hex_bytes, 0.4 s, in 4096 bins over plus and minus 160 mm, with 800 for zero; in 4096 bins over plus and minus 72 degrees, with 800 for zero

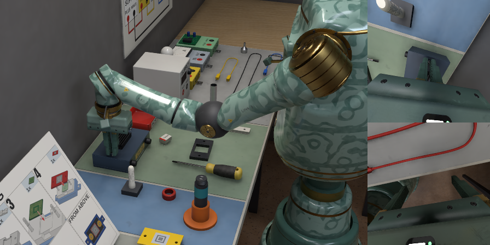R 362 908 1618, 0 100 0, 27 0 96, 110. L -191 841 1221, 0 100 0, -98 0 22, 8. Base. Camera 900, 0 52 85, 100 -1 0

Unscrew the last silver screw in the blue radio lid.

8008008008008008000007FE8058067FE8007FBCAA800800800
